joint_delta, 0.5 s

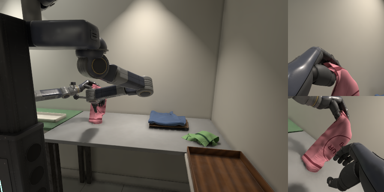R joints 38 66 -120 116 -13 -72 100, 467 -36 941, 45 14 -88, 87 17 47, 46, tips 15 17 124, 21 77 125, 4 78 125, -13 78 121, -28 79 109. L joints 42 45 -77 76 -1 14 86, 643 37 1056, 43 -84 -33, -72 -9 -69, 0, tips 19 -48 120, 22 -60 126, 4 -48 122, -13 -49 122, -27 -51 110. Torso joints 622. Base. Camera -549 -515 1259, 97 14 -21, 15 -99 2

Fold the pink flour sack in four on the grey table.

R423445541430528441487500t500500500i500500500m500500500l500499500 L429515535383514553496500t501477487i497524490m501504498r500500500l500499500 B500500500
